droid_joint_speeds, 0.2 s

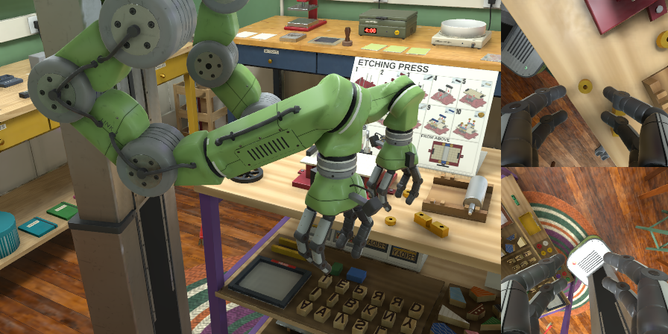R joints -3 -56 87 84 113 155 -112, 343 -193 196, 0 0 -100, -65 -76 0, 48, tips 18 -32 146, 18 32 147, -18 32 146, -18 -32 147. L joints 7 -15 41 80 130 135 -15, 436 232 72, 0 0 -100, 75 66 0, 46, tips 19 31 146, 18 -31 146, -18 -31 146, -18 31 147. Torso joints 820. Base. Camera 418 -943 715, -24 87 -43, 97 25 -4

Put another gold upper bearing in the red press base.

[0.03, -0.03, -0.01, 0.04, 0.02, -0.01, -0.01, 0.62, 0.000, 0.000, 0.000, 0.000, 0.000, 0.000, 0.000, 0.000, 0.000, 0.000, 0.000, 0.000, -0.02, -0.03, 0.01, 0.03, -0.01, 0.01, 0.01, 0.63, 0.000, 0.000, 0.000, 0.000, 0.000, 0.000, 0.000, 0.000, 0.000, 0.000, 0.000, 0.000, 0.000, 0.198, -0.042, 0.11]
